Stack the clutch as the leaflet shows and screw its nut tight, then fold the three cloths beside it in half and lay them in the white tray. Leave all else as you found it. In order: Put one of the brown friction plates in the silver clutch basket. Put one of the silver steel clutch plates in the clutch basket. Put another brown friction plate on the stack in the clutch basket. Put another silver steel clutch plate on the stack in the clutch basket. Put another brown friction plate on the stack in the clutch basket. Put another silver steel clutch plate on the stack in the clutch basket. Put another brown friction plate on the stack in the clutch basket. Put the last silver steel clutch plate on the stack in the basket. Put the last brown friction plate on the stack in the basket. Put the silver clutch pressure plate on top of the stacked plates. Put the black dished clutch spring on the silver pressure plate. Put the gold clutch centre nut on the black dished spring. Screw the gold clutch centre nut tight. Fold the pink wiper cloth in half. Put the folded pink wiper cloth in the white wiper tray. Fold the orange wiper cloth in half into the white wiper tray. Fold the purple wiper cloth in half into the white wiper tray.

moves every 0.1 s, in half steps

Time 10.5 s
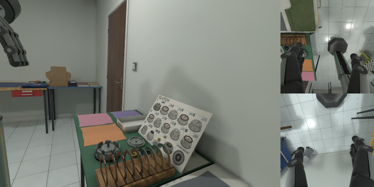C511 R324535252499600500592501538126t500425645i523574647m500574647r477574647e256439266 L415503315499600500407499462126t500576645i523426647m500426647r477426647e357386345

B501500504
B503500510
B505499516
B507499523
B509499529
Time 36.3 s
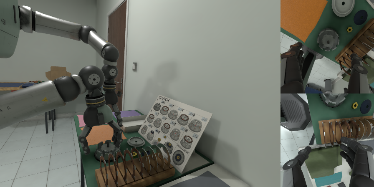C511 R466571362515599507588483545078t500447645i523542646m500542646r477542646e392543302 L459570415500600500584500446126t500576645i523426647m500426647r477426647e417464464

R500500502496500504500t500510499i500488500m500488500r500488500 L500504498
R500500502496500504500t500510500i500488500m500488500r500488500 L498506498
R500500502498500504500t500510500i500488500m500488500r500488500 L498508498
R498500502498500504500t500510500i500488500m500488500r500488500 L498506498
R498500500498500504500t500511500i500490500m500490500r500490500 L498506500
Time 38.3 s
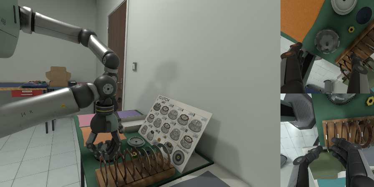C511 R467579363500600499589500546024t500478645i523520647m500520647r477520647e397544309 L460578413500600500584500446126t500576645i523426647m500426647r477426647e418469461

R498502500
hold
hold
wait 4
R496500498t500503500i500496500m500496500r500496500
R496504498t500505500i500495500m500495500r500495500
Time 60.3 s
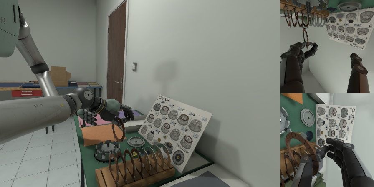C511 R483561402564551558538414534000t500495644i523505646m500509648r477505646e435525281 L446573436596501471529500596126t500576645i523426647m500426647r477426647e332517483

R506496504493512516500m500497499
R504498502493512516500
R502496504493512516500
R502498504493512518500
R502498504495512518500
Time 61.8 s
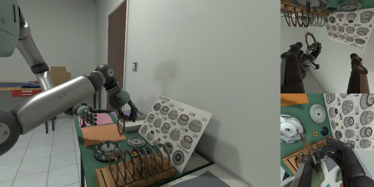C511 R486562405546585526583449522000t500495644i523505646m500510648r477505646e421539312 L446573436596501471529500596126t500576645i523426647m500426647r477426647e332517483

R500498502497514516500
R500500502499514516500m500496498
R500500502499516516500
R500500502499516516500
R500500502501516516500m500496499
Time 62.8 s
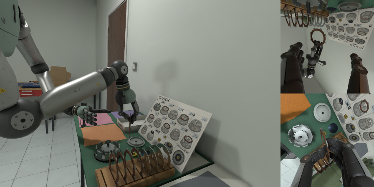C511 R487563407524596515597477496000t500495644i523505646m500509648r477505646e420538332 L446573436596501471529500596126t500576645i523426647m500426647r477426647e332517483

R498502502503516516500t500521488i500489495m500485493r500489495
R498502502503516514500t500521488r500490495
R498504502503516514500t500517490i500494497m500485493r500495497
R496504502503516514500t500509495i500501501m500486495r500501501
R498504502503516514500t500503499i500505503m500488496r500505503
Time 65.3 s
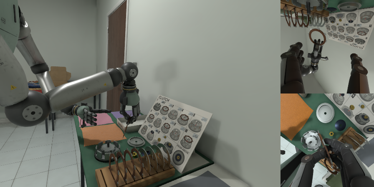C511 R486566409506599516596499471000t500499643i523500644m500510648r477499644e419536342 L446573436596501471529500596126t500576645i523426647m500426647r477426647e332517483

Rt500515492i500496498m500485493r500496498
Rm500484493 L502498490498498502500
L509496478496492504500
L518492461494488508500
L524490449494484510500
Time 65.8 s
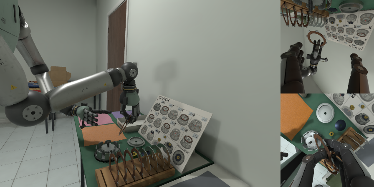C511 R486566409506599516596499470000t500502642i523497643m500512649r477496642e419536342 L448572432597503476524504597126t500576645i523426647m500426647r477426647e333519481

L527492443493482512500
L531492440493482512500
L533492442493482512500
L533494446493482512500
L535496446494486510500
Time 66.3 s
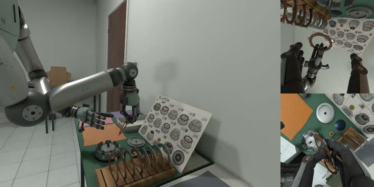C511 R486566409506599516596499470000t500502642i523497643m500512649r477496642e419536342 L457571418599513492506513599126t500576645i523426647m500426647r477426647e338529469

L538496450496490506500
L544498458496492504500e544524458
L551502473
L551504487
L536506498
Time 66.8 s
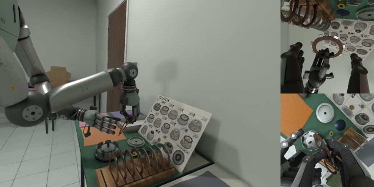C511 R486566409506599516596499470000t500502642i523497643m500512649r477496642e419536342 L470572409599517497500515599126t500576645i523426647m500426647r477426647e348535459

L520502501
R496496498
hold
hold
hold
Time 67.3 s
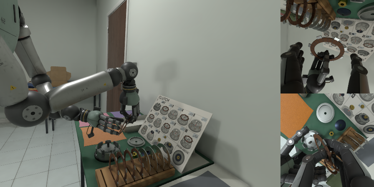C511 R486566409506599516596499470000t500502642i523497643m500512649r477496642e419536342 L473572409599517497500515599126t500576645i523426647m500426647r477426647e350535458

hold
Rt500489503i500506500m500502499r500504499
Rr500506500
Ri500506500r500505500
Rt500493502i500501498m500500499r500500498
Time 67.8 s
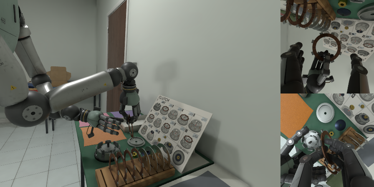C511 R486566409506599516596499470003t500492644i523502643m500513648r477501642e419536342 L473572409599517497500515599126t500576645i523426647m500426647r477426647e350535458

Rt500497501i500498498m500500499
hold
Ri500498499r500498499
hold
hold
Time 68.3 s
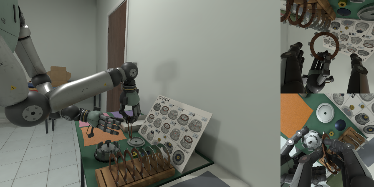C511 R486566409506599516596499470005t500490645i523500641m500513647r477498639e419536342 L473572409599517497500515599126t500576645i523426647m500426647r477426647e350535458

hold
Rt500500499
hold
hold
hold
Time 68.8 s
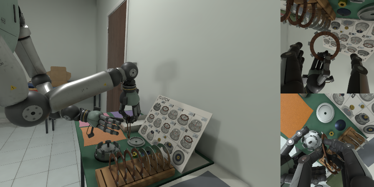C511 R486566409506599516596499470005t500490644i523500640m500513647r477498639e419536342 L473572409599517497500515599126t500576645i523426647m500426647r477426647e350535459

hold
hold
Rt500500501
hold
hold
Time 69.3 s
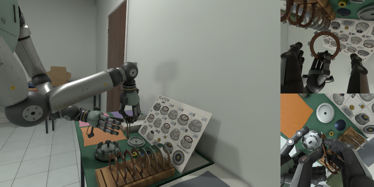C511 R486566409506599516596499470006t500490645i523500640m500513647r477498639e419536342 L473572409599517497500515599126t500576645i523426647m500426647r477426647e350535458

hold
hold
hold
hold
L500502498494500498500
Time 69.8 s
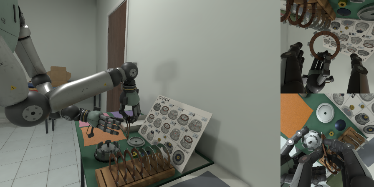C511 R486566409506599516596499470006t500490645i523500640m500513647r477498639e419536342 L473572409599517497500516599126t500576645i523426647m500426647r477426647e350535458

L500504498488500495500
L502506496484500491500
L504506494479500489500
L508506494477500489500
L512506493477502489500
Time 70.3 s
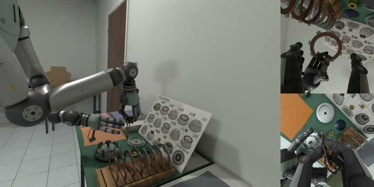C511 R486566409506599516596499470006t500490645i523500640m500513647r477498639e419536342 L475574408600507495503533594126t500576645i523426647m500426647r477426647e350536454

L518506493484502491500
L524504493490500492500
L528502493494500496500
L528500495
L522498497
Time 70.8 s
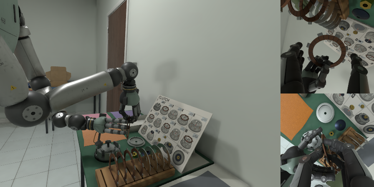C511 R486566409506599516596499470006t500490645i523500640m500513647r477498639e419536342 L482575407600502494505540591126t500576645i523426647m500426647r477426647e355538449

L514498499
hold
hold
hold
hold
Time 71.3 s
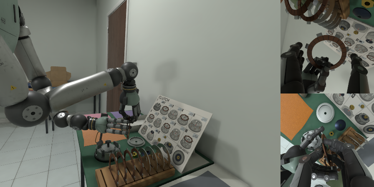C511 R486566409506599516596499470006t500490645i523500640m500513647r477498639e419536342 L483575407600502494505540591126t500576645i523426647m500426647r477426647e356538448

hold
hold
hold
L500498498500498496500t500499500i500502500m500502500r500502500
L502498498500496494500t500495500i500505500m500505500r500505500
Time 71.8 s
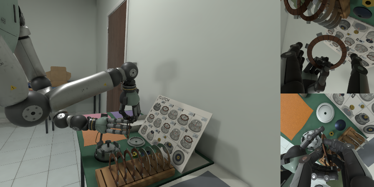C511 R486566409506599516596499470006t500490645i523500640m500513647r477498639e419536342 L483575407600500495505540591126t500575645i523427647m500427647r477427647e357538447

Lt500492500i500508500m500508500r500508500
Lt500490500i500510500m500510500r500510500
L498498500500500498500t500490500i500510500m500510500r500510500
Lt500491500i500511500m500511500r500511500
Lt500492500i500509500m500509500r500509500
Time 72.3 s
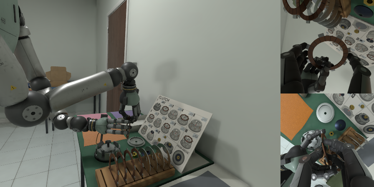C511 R486566409506599516596499470006t500490645i523500640m500513647r477498639e419536342 L483575407600499495505540591104t500564645i523441647m500442647r477440647e357538446

Rr500500499 Lt500505500i500498500m500504500r500498500
Lt500502500i500501500m500499500r500501500
Rt500501499r500500498 Lt500490503i500505501m500503501r500505501
Lt500477503i500513501m500511501r500514501
Rr500499500 Lt500470502i500516501m500515501r500517501
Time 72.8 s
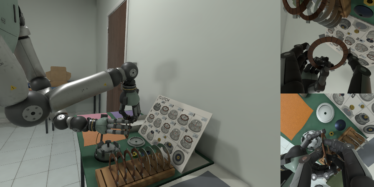C511 R486566409506599516596499470005t500490645i523500640m500513647r477497638e419536342 L483575407600499495505540591099t500563646i523444647m500446647r477442647e357538446

Rr500500501 Li500515501r500517501
Lt500472500i500515500m500514500r500518501
Rt500501500i500499500 Lt500473499
Ri500498500 Lt500476500i500510501m500508500r500515501
Rt500502500i500497499 Lt500479500i500506501m500505500r500511501
Rt500503500 Lt500484501i500503501m500502500r500508501
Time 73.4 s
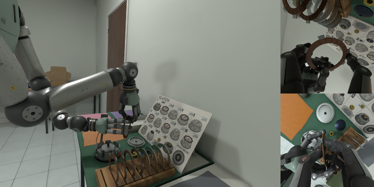C511 R486566409506599516596499470006t500489645i523499641m500513647r477498639e419536342 L483575407600499495505540591092t500561645i523449647m500451647r477446646e357538446

Rt500504499 Lt500490501i500501500m500499500r500505501
Lt500493501i500499500m500498500r500503501
Lt500495500m500498500r500503500
Lt500496500r500503500
Lr500505500
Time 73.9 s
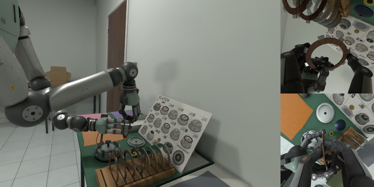C511 R486566409506599516596499470005t500490645i523499641m500513647r477498639e419536342 L483575407600499495505540591096t500562645i523447647m500448647r477444646e357538446

Lt500494501r500505501
Lm500501500
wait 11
Rt500500499i500500499
Rt500499500i500499500
Ri500501500m500501500r500501500
hold
Rt500499500i500502500m500502500r500502500
Rt500498500m500502500r500502500
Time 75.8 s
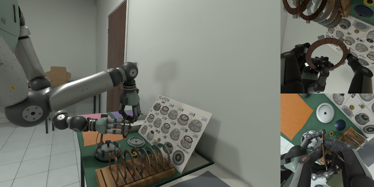C511 R486566409506599516596499470008t500489646i523501641m500514647r477499639e419536342 L483575407600499495505540591096t500562645i523447647m500449647r477444646e357538446

Rt500494500i500506501m500505500r500506501
Rt500488499i500513504m500508500r500515505
Rt500487499i500518505m500510500r500520507
Rt500491499i500515504m500507500r500518506
Rt500496500i500510503m500503500
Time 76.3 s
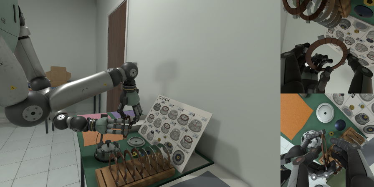C511 R486566409506599516596499470030t500476645i523518646m500524647r477518645e419536342 L483575407600499495505540591096t500562645i523447647m500449647r477444646e357538446

Ri500505501m500499500
Ri500503501m500498500r500502501
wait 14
R498498500
hold
hold
hold
L500500500506500500500
L502502502510502498500
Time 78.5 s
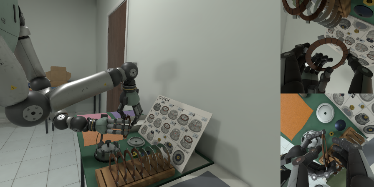C511 R486566409506599516596499470029t500476645i523521647m500522647r477522647e419536342 L483575407600499495505539592096t500562645i523447647m500449647r477444646e357538446

L502504504514502495500
L502504504518502495500
L504506504518502495500
L504506504518502493500
L502504506518502493500
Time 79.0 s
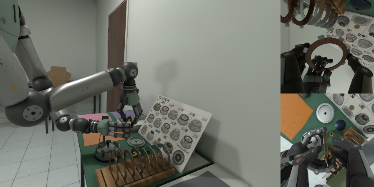C511 R486566409506599516596499470029t500476645i523521647m500522647r477522647e419536342 L485577408600495493508524597096t500562645i523447647m500449647r477444646e360538445

L502504506518502495500
L504504506518504495500
L502504506518504495500
L502506506518502495500
L504504506518502495500
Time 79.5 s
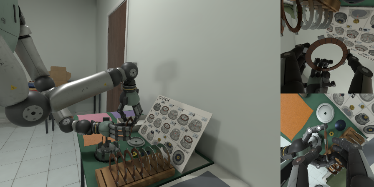C511 R486566409506599516596499470029t500476645i523521647m500522647r477522647e419536342 L486579410599492489512507599096t500562645i523447647m500449647r477444646e363537446

L504504508516502495500
R498500500 L503502512512502495500
L503502512
hold
hold
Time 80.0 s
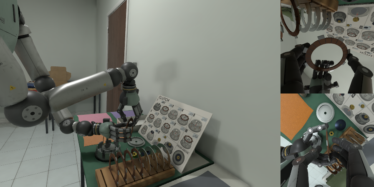C511 R486566409506599516596500470029t500476645i523521647m500522647r477522647e419536342 L487579409599492489511501599096t500562645i523447647m500449647r477444646e364537444

L498500510
hold
hold
R498496496 L496496506
R496492492 L496494502
R496486492 L496486500
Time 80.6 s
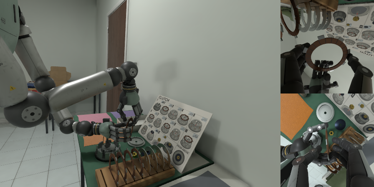C511 R486565408506599516596500471029t500476645i523521647m500522647r477522647e419536342 L487579409599491489511501599096t500562645i523447647m500449647r477444646e364537444

R496480494 L496478500
R496472496 L496472500
R498472498 L496472500e503488530
R498482500 L498482500
L500490500502502500500
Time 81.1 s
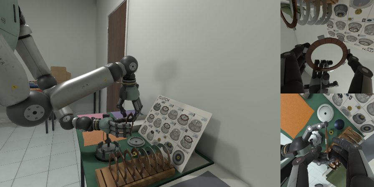C511 R485559408506599516596499470029t500476645i523521647m500522647r477522647e421536342 L486573410599491488512499599096t500562645i523447647m500449647r477444646e364535450

R498498498 L498498498502502500500
hold
hold
hold
R496496498t500502500i500498500m500498500r500498500
R494494496t500505500i500495500m500494500r500495500
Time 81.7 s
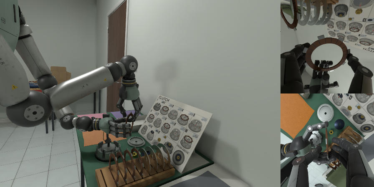C511 R485559408506599516596499470027t500477645i523521647m500522647r477521647e421536341 L486573409599491487513498599096t500562645i523447647m500449647r477444646e364535450

R494496496t500505500
Rt500505500i500495500m500494500r500495500
Rt500505500i500495500m500494500r500495500
Rt500505500i500495500m500494500r500495500
Rt500505500i500495500m500494500r500495500
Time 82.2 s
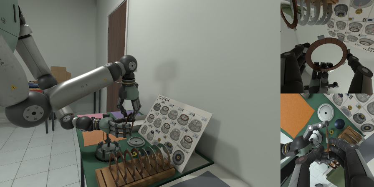C511 R485559407506599516596499470011t500484645i523513647m500513647r477514647e420536341 L486573409599491487513498599096t500562645i523447647m500449647r477444646e364535450

Rt500505500i500494500m500494500r500495500
Rt500505500i500495500m500494500r500495500
Rt500505500i500494500m500494500r500495500
Rt500505500i500494500m500498500r500495500
Rt500505500r500495500
R498498498t500505498i500497499m500495498r500498499
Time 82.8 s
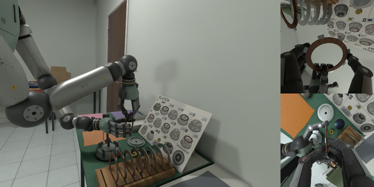C511 R485559407506599516596499470001t500489646i523507648m500508648r477507647e420536341 L486573409599491487513498599096t500562645i523446647m500449647r477445647e364535450

Rt500514493i500493496m500490496r500494497
Rt500521487i500488493m500486493r500490494
Rt500522486i500487493m500486493r500488494
Rt500523487i500486493m500485493r500488494
Ri500487494
Rr500488495 Lt500495501r500503500
Lt500498500i500501500r500501500
Lt500501500i500499500m500499500r500499500
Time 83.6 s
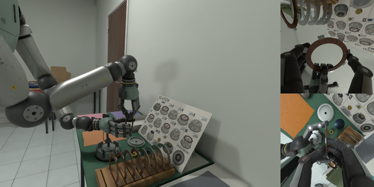C511 R485559407506599516596499470000t500491644i523506646m500506647r477506646e420536341 L486573409599491487513498599096t500562645i523446647m500449647r477444646e364535450

hold
Lt500501500i500499500m500498500r500499500
Lt500501500i500498500m500498500r500499500
Lt500503500i500496500m500496500r500497500
Lt500506500i500492500m500491500r500493500
